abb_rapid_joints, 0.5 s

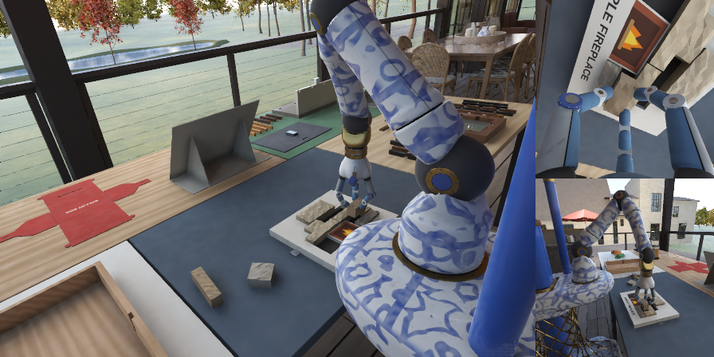R joints -2 39 -42 128 51 32 -77, 351 -197 75, 0 1 -100, 100 -6 -1, 34, tips 0 -27 147, 19 12 146, -22 13 146. Torso joints 583. Base. Camera -72 534 600, 65 -61 -46, -71 -69 -10
MoveAbsJ [-1.6,38.5,-41.6,128.2,51.3,32.4,-76.7], vmax, fine, tool0;
g_MoveTo 33.9;
Set_thumb [0.0,-27.3,147.1];
Set_index [19.4,11.7,145.7];
Set_middle [-21.6,12.6,145.5];
Set_torso [583.0];
Set_base [0.0,0.0,0.0];

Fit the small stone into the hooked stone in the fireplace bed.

MoveAbsJ [-3.9,40.8,-42.9,126.6,49.5,33.8,-72.6], vmax, fine, tool0;
g_MoveTo 18.6;
Set_thumb [0.0,-15.8,143.4];
Set_index [17.5,3.0,143.5];
Set_middle [-22.1,6.4,144.4];
Set_base [-0.2,0.2,0.0];
